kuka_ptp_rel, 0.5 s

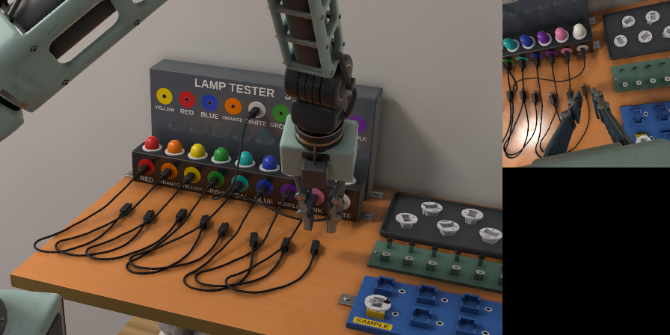R joints 64 48 31 101 -29 16 -12, 526 -346 71, 42 -6 -91, -13 -99 1, 22. Torso joints 377. Camera -472 -319 610, 90 7 -42, 9 -100 2

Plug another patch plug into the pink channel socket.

PTP_REL {A1 -0.73, A2 1.07, A3 -0.76, A4 -0.69, A5 -0.23, A6 -0.57, A7 0.11}
